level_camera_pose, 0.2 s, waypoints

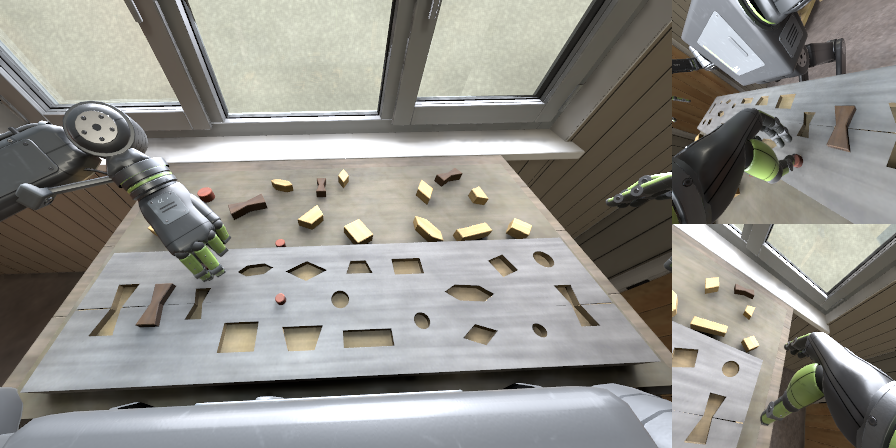R 458 264 203, 0 100 1, 12 -1 99, 96, tips 15 -12 123, 21 106 124, 4 106 125, -13 107 122, -28 104 102. L -225 345 191, 5 100 -2, -72 5 69, 19, tips 14 -32 123, 24 -67 125, 6 -66 125, -10 -40 66, -22 -39 60. Base. Head -2 51. Camera 424, 0 78 63, 100 0 0
R614566301500600501512499599096t500500500i500500500m500500500r500500500l500500500 L444586298505600498428505569019t500500500i500500500m500500500r500500500l500500500 B500500500 E500500

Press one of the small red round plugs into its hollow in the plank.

L444580302505600496428506569045t502519503i500494500m500494500r500500499
